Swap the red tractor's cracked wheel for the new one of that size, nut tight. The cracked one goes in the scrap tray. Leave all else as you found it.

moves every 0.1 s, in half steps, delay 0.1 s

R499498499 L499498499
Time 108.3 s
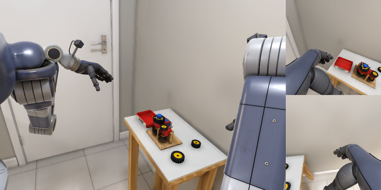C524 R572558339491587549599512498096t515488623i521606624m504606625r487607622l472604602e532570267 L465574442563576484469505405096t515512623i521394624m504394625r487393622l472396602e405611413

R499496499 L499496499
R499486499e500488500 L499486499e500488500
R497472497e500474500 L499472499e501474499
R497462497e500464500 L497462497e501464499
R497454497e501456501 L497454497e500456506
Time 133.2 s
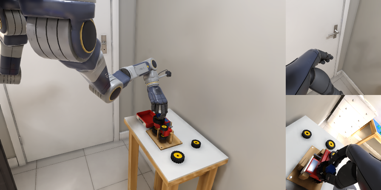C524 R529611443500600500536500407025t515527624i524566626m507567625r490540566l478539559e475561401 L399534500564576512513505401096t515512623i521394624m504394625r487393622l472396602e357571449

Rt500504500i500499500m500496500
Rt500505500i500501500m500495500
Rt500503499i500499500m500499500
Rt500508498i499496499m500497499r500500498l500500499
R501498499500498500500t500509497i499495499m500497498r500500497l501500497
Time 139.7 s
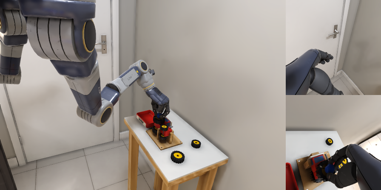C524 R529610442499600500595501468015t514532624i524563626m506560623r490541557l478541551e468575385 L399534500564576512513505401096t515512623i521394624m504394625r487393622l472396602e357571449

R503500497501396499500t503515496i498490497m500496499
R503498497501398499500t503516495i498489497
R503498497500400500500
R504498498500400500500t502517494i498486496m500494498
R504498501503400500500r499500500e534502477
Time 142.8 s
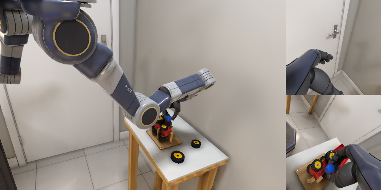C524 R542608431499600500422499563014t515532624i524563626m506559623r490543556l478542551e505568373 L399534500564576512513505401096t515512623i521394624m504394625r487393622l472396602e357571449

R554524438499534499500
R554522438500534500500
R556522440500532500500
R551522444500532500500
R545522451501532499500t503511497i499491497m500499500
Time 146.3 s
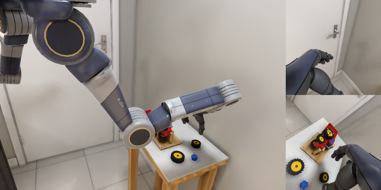C524 R560604412514598513447496585070t515504625i523589625m507589626r490540566l478539559e501575362 L399534500564576512513505401096t515512623i521394624m504394625r487393622l472396602e357571449

R432506562509472487500
R432506565511474485500
R431506567512474487500
R432506562511476488500
R440504556508478488500
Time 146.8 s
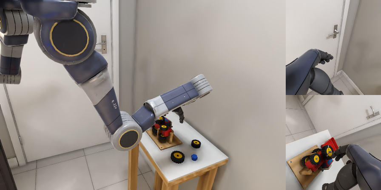C524 R541605431521594527426497568070t515504625i523589625m507589626r490540566l478539559e492579363 L399534500564576512513505401096t515512623i521394624m504394625r487393622l472396602e357571449

R454502544508482491500
R467502530505488494500
R479502516504492496500
hold
hold
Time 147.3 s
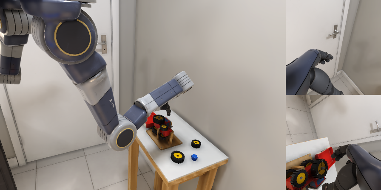C524 R530606442524590535417500556070t515504625i523589625m507589626r490540566l478539559e488580364 L399534500564576512513505401096t515512623i521394624m504394625r487393622l472396602e357571449

hold
hold
R500510497t500502500i500499500m500499500
R499522499t500503500i500498500m500498500
R499532499499502501500t500502500i500499500m500499500
R499538499t500504500i500497500m500497499r500500499
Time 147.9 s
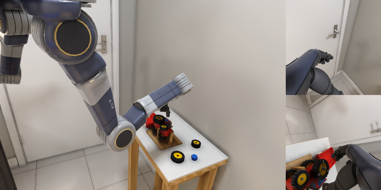C524 R530608442524590536417500556068t515505625i523588625m507588626r490540566l478539559e488580363 L399534500564576512513505401096t515512623i521394624m504394625r487393622l472396602e357571449

R499534499t500502500i500497500m500497500r501500500
R500526497t500510500i500489500m500489500
R500514497t500511500i500488500m500489500
Ri500495500m500495500r499500500
Rt501505500i500499500m500499500
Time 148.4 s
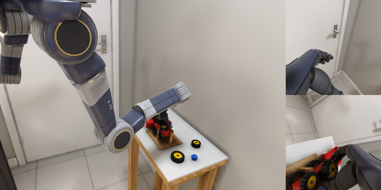C524 R530616443524591535417500557054t515511625i524580626m506580626r491540566l478539559e487581362 L399534500564576512513505401096t515512623i521394624m504394625r487393622l472396602e357571449

R500500497t501513498i499496499m500496498r500500497l501501498
Rt502520497i499491499m500491498r500500497
Rr500500497l501501497
Rt502521497i499488499m500488498r500500497
Rr500500497l500500498
R500498497r500500497l500500498
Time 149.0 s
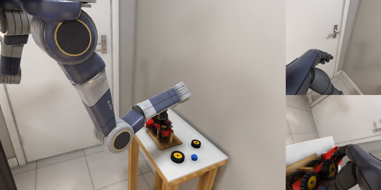C524 R530616442524591535418500557052t515513624i524580625m506580625r490540562l479540556e486581362 L399534500564576512513505401096t515512623i521394624m504394625r487393622l472396602e357571449

R500488497
R500472500r500501497l500501498
R500450503
R496440510500502500500
R485462540500506500500t501521497r500501498l500501498
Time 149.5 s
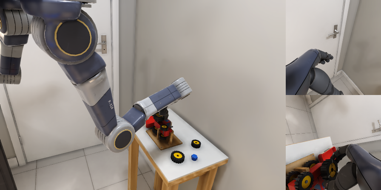C524 R530610443524590535418500557052t516513625i524580625m507579625r490541558l478541553e488581363 L399534500564576512513505401096t515512623i521394624m504394625r487393622l472396602e357571449

R476492573500510500500
R470506589500512500500
R471510590501512501500r499501499
R471524585501512501500
R475540575501512499500
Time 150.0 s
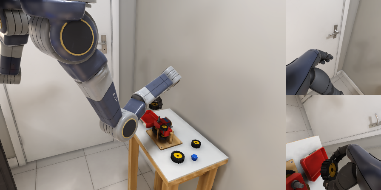C524 R524607462526591532423500564052t516512625i524580625m507579625r490542556l478542551e490577372 L399534500564576512513505401096t515512623i521394624m504394625r487393622l472396602e357571449

R482554552501508499500
R491560527
R495552509
R499534499503502500500
R500516497
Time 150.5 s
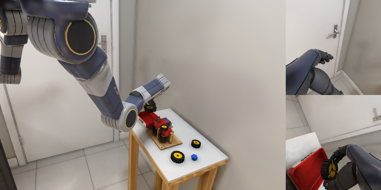C524 R519621475528591531427500568052t516512625i524580625m507579625r490542556l478542551e489575377 L399534500564576512513505401096t515512623i521394624m504394625r487393622l472396602e357571449

hold
hold
R500506497
R500518497
R500532497
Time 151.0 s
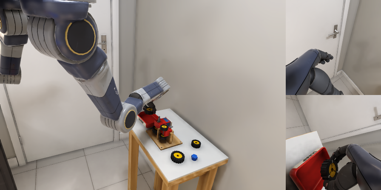C524 R519624475529591531427499569052t516512625i524580625m507579625r490542556l478542551e489575377 L399534500564576512513505401096t515512623i521394624m504394625r487393622l472396602e357571449

R497540497
R497540497
R500534497
R501524499t500521497r500501500
R500516497t500516498i499492499m500492498
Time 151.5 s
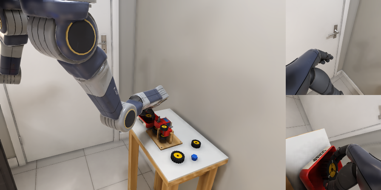C524 R519634475529591531427499569052t516512625i524580625m507579625r490542556l478542551e489575378 L399534500564576512513505401096t515512623i521394624m504394625r487393622l472396602e357571449

R500508497500502500500t500506500i500497500m500497500r500500499
R500502497501504501500t500499500i500501500m500501500r500499500
Rt501498500i500502500m500502500
Rt501497500i500504500m500503500
Rt500496500i500504500m500504500
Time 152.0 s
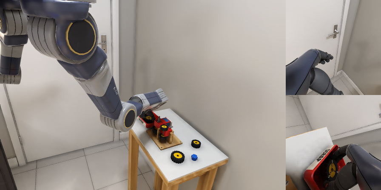C524 R519637475529591531429499570056t515510625i524581626m507581626r490542556l478542551e488575378 L399534500564576512513505401096t515512623i521394624m504394625r487393622l472396602e357571449

Ri500504500m500505500r500500503l501498502
Rt499499500r500499503l500499503
R500486497r500499507l501498505
R500468497t500497500i500503500m500504500l500499503
R500442497500502500500t500497500m500503500
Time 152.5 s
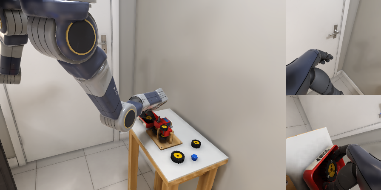C524 R519635475529591531429499570064t515507625i524586626m507586626r490541560l478540554e488575378 L399534500564576512513505401096t515512623i521394624m504394625r487393622l472396602e357571449

R500422497r500500502l500500502
R501408496500504500500r500500502e496500502
R502402489r500500502
R513414463500504500500l501500502
R527434435497506500500
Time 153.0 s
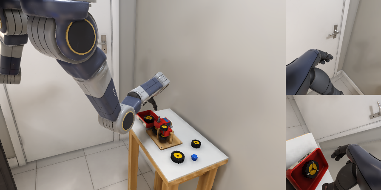C524 R519614474529591531430498572070t515504625i524589626m507589626r490541565l478540558e487576376 L399534500564576512513505401096t515512623i521394624m504394625r487393622l472396602e357571449

R535466415499508501500
R539490405500508500500
R540502401499506501500
R540502401499504501500
R540504401497504500500
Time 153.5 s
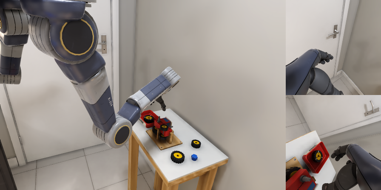C524 R529605451531591528435499576070t515504625i524589626m507589626r490541566l479539559e485581365 L399534500564576512513505401096t515512623i521394624m504394625r487393622l472396602e357571449

R541504399497506500500
R540504401500506500500
R540504401500506500500
R540506401497508500500
R539512405497508500500
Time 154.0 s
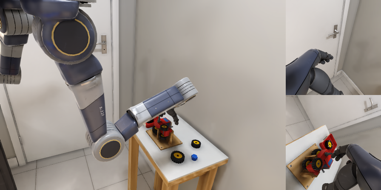C524 R540606424533591526439499579070t515504625i524589626m507589626r490541566l479539559e481583356 L399534500564576512513505401096t515512623i521394624m504394625r487393622l472396602e357571449

R535534415499506501500
R528558428499504501500
R518574454
R508576480499502499500
R501560493
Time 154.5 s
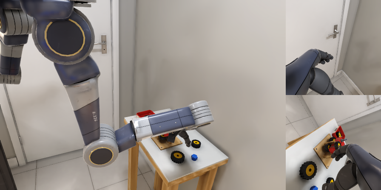C524 R548617403533591524443499582070t515504625i524589626m507589626r490541566l479539559e478584353 L399534500564576512513505401096t515512623i521394624m504394625r487393622l472396602e357571449

R500538497500502500500
R499518499
hold
hold
hold
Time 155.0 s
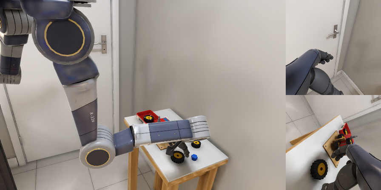C524 R548627403534591523444500583070t515504625i524589626m507589626r490541566l479539559e477585352 L399534500564576512513505401096t515512623i521394624m504394625r487393622l472396602e357571449

R500510500t500502500i500499500m500499500
R500522500t500504500i500498500m500497500
R499532499t500501500i500499500m500499500
R499538499t500504500i500498500m500497500
R499534499t500502500i500497500m500497500
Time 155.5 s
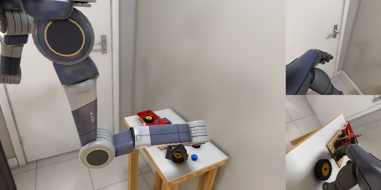C524 R548633403533591523444500583066t515506625i524587626m507587626r490541566l479539559e477585352 L399534500564576512513505401096t515512623i521394624m504394625r487393622l472396602e357571449

R499526499t500510500i500489500m500488500
Rt500511500i500489500m500489500
R500502497i500495500m500494500
Rt500505500i499499500m500498499
Rt501513498i499496499m500495498r500500497l500500498
Rt502520497i499491499m499491497
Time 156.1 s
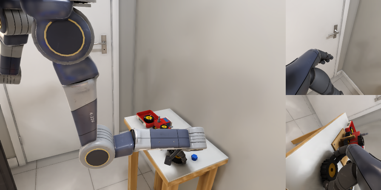C524 R548638403534591523444500583054t515511625i524580626m507580626r490541566l479539559e477585352 L399534500564576512513505401096t515512623i521394624m504394625r487393622l472396602e357571449

Rt502520497r500500497l501500497
Rt501521497i499488499m500488498r500500497
Rl501501498
R500498500r500500497l500500498
R500488500
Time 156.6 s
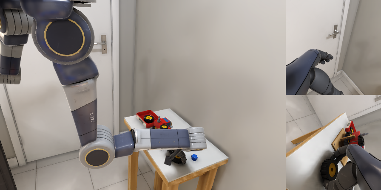C524 R548638403533591523444500583052t515512624i524580626m506579626r490541561l479540555e477585352 L399534500564576512513505401096t515512623i521394624m504394625r487393622l472396602e357571449

R499474499r500501497l500500498
R500454497500498500500
R500436497500494500500r500501497l500501498
R499420499500492500500
R500412500500492500500
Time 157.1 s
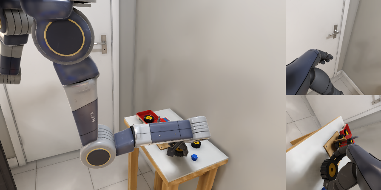C524 R548626403533591524442500581052t515512625i524580626m506579626r490542557l478541552e477585352 L399534500564576512513505401096t515512623i521394624m504394625r487393622l472396602e357571449

R496410507500490500500r499501499l500501499
R490414520500488500500
R479434543500484500500
R469456564500482500500
R462480577500480500500
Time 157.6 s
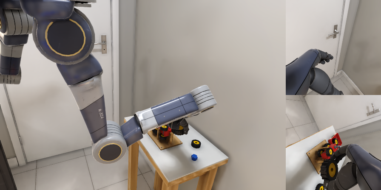C524 R545604410531591527432501574052t515512625i524580626m506579626r489542556l478542551e484583355 L399534500564576512513505401096t515512623i521394624m504394625r487393622l472396602e357571449

R461498581500482500500
R461506584501484501500
R461508581501484501500
R465506571500484500500
R470504559501486499500
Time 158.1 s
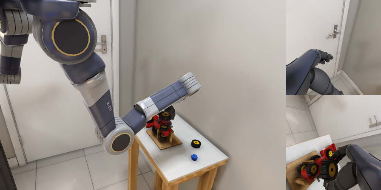C524 R534604433525592531421500561052t515512625i524580626m506579626r489542556l478542551e487581361 L399534500564576512513505401096t515512623i521394624m504394625r487393622l472396602e357571449

R478502542503492500500
R485500525501496501500
R493500510
R499500501501498499500
hold
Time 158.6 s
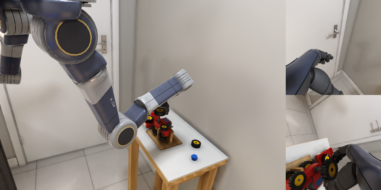C524 R530605442523591533417500556052t515512625i524580626m506579626r489542556l478542551e489579365 L399534500564576512513505401096t515512623i521394624m504394625r487393622l472396602e357571449

hold
R500508497
R500518497
R500520497
R500520497
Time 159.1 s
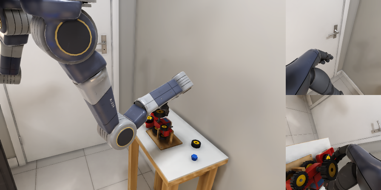C524 R530608442523591534417501556052t515512625i524580626m506579626r489542556l478542551e488580364 L399534500564576512513505401096t515512623i521394624m504394625r487393622l472396602e357571449

R500518497
R500518497
R500518497
R500518497
R500518497
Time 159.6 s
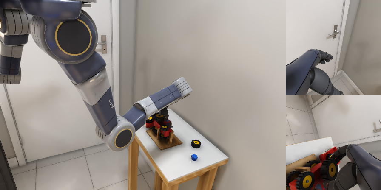C524 R530613442523591534417500556052t515512625i524580626m506579626r489542556l478542551e487580364 L399534500564576512513505401096t515512623i521394624m504394625r487393622l472396602e357571449

R500516497
hold
hold
hold
R499500499501502501500t501511499i499494499m500494499
R499500499501504501500t500501500i500500501m500499500
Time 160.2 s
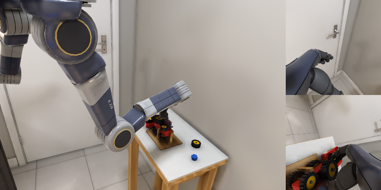C524 R530616442523591534417501556052t515512625i524580626m506579626r489542556l478542551e487581363 L399534500564576512513505401096t515512623i521394624m504394625r487393622l472396602e357571449

R500498497500502500500t500499500i500502500m500502500
R500496497499498499500t500498500i500503500m500503500
R501486499t500497500i500504500m500504500
R501474499t500495500i500505500m500505500r500499502l500499501
R505460491500504503500t500497500r501497503l500500503
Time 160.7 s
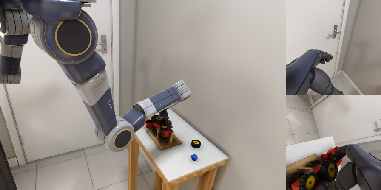C524 R530615442523591533417501557059t515509625i524583626m506583626r489542556l478542551e487581363 L399534500564576512513505401096t515512623i521394624m504394625r487393622l472396602e357571449

R512452484499512504500t500505500i500498500m500494500r501498510l501498508
R520468478498522509500t500512500i500490500m500488500l501498507
R527492471496528510500m500493500
R534502463495530512500t500504499i500496499m500495499
R538502459495532512500t500503499i500496499
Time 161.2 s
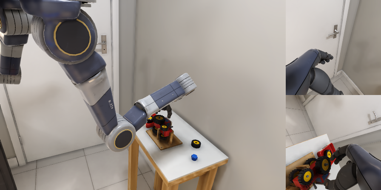C524 R534607438523593528427497568046t515516625i524578626m506576626r491540566l479539559e488580363 L399534500564576512513505401096t515512623i521394624m504394625r487393622l472396602e357571449

R539502457496532510500i499496499m500496499r500500499
R539504457496530510500t500501500i500498500m500499500r499500500
R539504457495530512500t500504500i500498500m500497500r500500499e500500503
R539502457495532512500t501512499i500495500m500495499r500500498l500500498
R539502457495532512500t500502500i500499500m500499500r500501500l501500500
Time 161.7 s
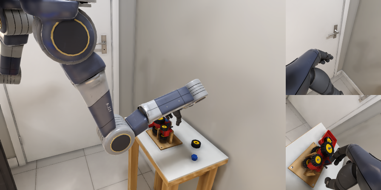C524 R545608426519597517451494587040t515519624i524574625m506573625r490540566l479539559e488581361 L399534500564576512513505401096t515512623i521394624m504394625r487393622l472396602e357571449

R541502456496532510500t500496501i500502501m500503501r500500501l500500501
R538502459496530510500i500503500m500504501
R535502462495530512500
R528504469495532512500t500499500
R522504476496532510500
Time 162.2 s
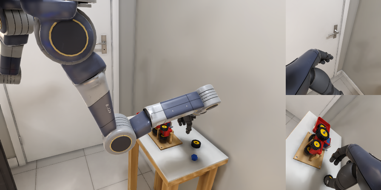C524 R555609415512599508480494598040t515519625i524574625m506574626r490540566l478539560e490580361 L399534500564576512513505401096t515512623i521394624m504394625r487393622l472396602e357571449

R519504479496532510500
R520508481496530510500
R528528469495526509500
R537550460496520507500
R528564469499514504500
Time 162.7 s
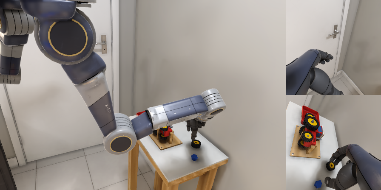C524 R562613408503600502510498600040t515519624i524574625m506574626r490540566l478539560e490580361 L399534500564576512513505401096t515512623i521394624m504394625r487393622l472396602e357571449

R513566482499510501500
R502552491499508501500
R500532497499506501500
R500516500
hold
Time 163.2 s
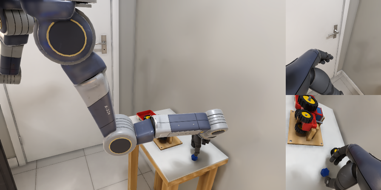C524 R566628403499600500520500598040t515519624i524574625m506574626r490540566l478539560e491580360 L399534500564576512513505401096t515512623i521394624m504394625r487393622l472396602e357571449

hold
R499498499
R499500499t500502500i500498500m500498500
R499508499500502500500t500506499m500497499l501500499
R499520499501504499500t500502500m500498500l501500500
R497530500501506499500t500506499i500498500m500497499r500500499l500500499
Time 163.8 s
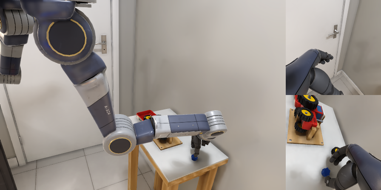C524 R566629403500600500520500598036t515521624i524572625m506572625r490540566l479539560e490580360 L399534500564576512513505401096t515512623i521394624m504394625r487393622l472396602e357571449

R499532501500506500500t500502500i500497500m500496500r499500500l500500501
R500528500t500510500i500489500m500489500l500500501
R501522499i500489501l500500501
R500512497t500503500i500499500m500499500l500500499
Rt501510497i499498498m500497498r501501498l500500497
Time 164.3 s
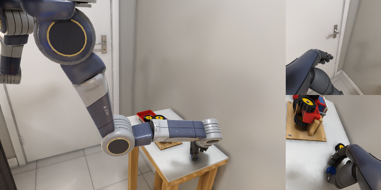C524 R566637404500600500524500597018t515530624i524563626m506563625r489540566l479539560e489581359 L399534500564576512513505401096t515512623i521394624m504394625r487393622l472396602e357571449

Rt501517494i499495497m499493496r501500497l501500497
Rt501517494m499491496
Ri499494499m499489496r500500497l501501497
Rt500514496m500489496r500500497
Rr500500497
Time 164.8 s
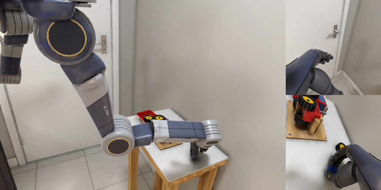C524 R566638404500600500524500597013t516534623i523561624m505564625r490540563l479539556e489581359 L399534500564576512513505401096t515512623i521394624m504394625r487393622l472396602e357571449

R499500499r500500497l500500498
R499498499
R499488499t500515495r500501497l500500498
R499474499
R500450500501494499500
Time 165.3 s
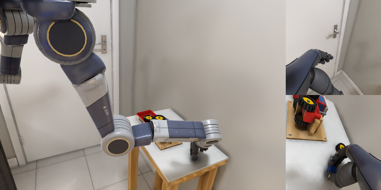C524 R566637404500600500524500597013t516534624i523560624m506564625r491540559l479540553e489581359 L399534500564576512513505401096t515512623i521394624m504394625r487393622l472396602e357571449

R499430501500488500500r499501499l500501499
R490418507500486500500
R479418516500484500500
R471440528500476500500t499515495r500501499l500501499
R463464537501470501500
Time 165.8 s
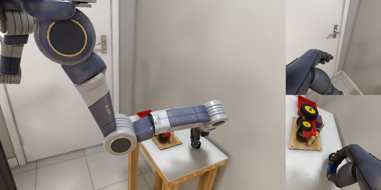C524 R564618406501600500513500599013t516534624i523560624m506564625r490542557l478541552e491580360 L399534500564576512513505401096t515512623i521394624m504394625r487393622l472396602e357571449

R451476550500468503500
R439480563499468501500
R434480569500468500500
R432478568500466500500
R433478566500466500500
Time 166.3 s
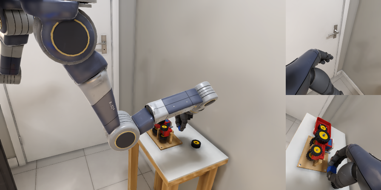C524 R549611421500600500483500599013t515534624i523560624m506564625r490542556l478542551e491579364 L399534500564576512513505401096t515512623i521394624m504394625r487393622l472396602e357571449

R433478566501468501500
R440480562501470501500
R448484550501474501500
R462488536501482501500
R477490522500488500500
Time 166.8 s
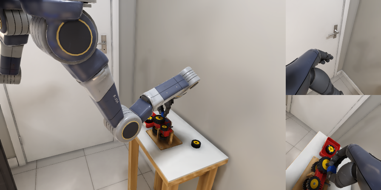C524 R532605439500600500455500589013t515534624i523560624m506564625r490542556l478542551e492577370 L399534500564576512513505401096t515512623i521394624m504394625r487393622l472396602e357571449

R489496509
hold
hold
hold
R501506496503500500500
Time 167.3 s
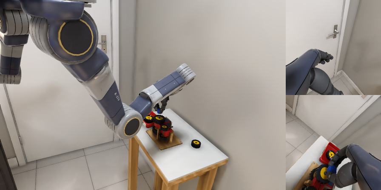C524 R529604442500600500450500587013t515534624i523560624m506564625r490542556l478542551e493576372 L399534500564576512513505401096t515512623i521394624m504394625r487393622l472396602e357571449

R501516496
R501518496
R500516497
R498514496t499514495i500495498m500490496r500501500
R500514497500508500500
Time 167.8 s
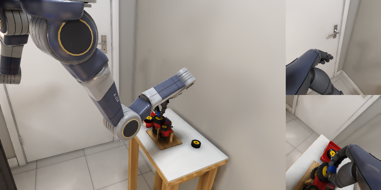C524 R529609442500600501450499587013t515534624i523560624m506564625r490542556l478542551e492577371 L399534500564576512513505401096t515512623i521394624m504394625r487393622l472396602e357571449

R500508500500546500500
R497502500500586500500
R497502500500604500500
R499502501501606501500
R499502501501606501500e437514483
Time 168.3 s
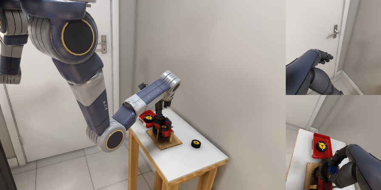C524 R529610442500600500502500600013t514533623i523559624m506564625r490543556l478542551e481582364 L399534500564576512513505401096t515512623i521394624m504394625r487393622l472396602e357571449

R500502503500608500500e438506508
R501500501500610500500e445496528
R503502500500610500500e458490543
R503502500500610500500
R504502498499610501500t502515495i499497499
